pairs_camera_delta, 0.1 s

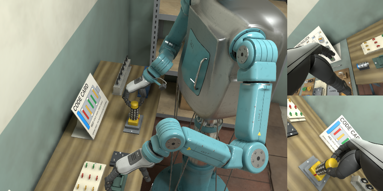R -40 34 1400, -5 78 63, -100 -2 -5, 27, tips 15 25 124, 21 68 125, 4 67 125. L -44 257 958, -5 78 63, 97 -11 21, 96, tips 15 12 123, 21 -106 124, 4 -106 125. Base. Camera 1833, 5 -78 -63

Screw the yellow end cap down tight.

R: position x=+0 y=-1 z=-1 rotation rx=+0.1 ry=-0.4 rz=-0.3 grip=-15 thumb thumb_x=+2 thumb_y=+19 thumb_z=-5 index index_x=-1 index_y=-12 index_z=-3 middle middle_x=+0 middle_y=-7 middle_z=-3 | L: position x=+0 y=+0 z=+0 | base forward=+0 left=+0 turn_left=+0.0
